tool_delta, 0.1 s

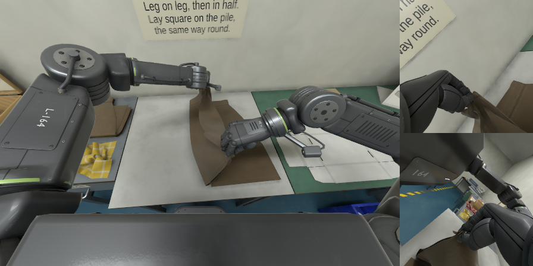R 75 322 153, -32 95 -5, -93 -32 -15, 0, tips 13 30 104, 18 40 105, 2 40 106, -11 39 102, -23 40 92. L 28 406 536, 6 96 28, -20 29 -94, 0, tips 17 -41 102, 18 -49 107, 5 -37 103, -10 -38 102, -23 -40 92. Base. Head 0 56. Camera 1336, 0 83 56, 100 0 0

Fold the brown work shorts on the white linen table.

R505462502497501500500t506541474i495476485m503487491r500500501l500500500 L521497509503501502501t502468476i498529484m499507496r500500500l500500500 B500500500 E499500
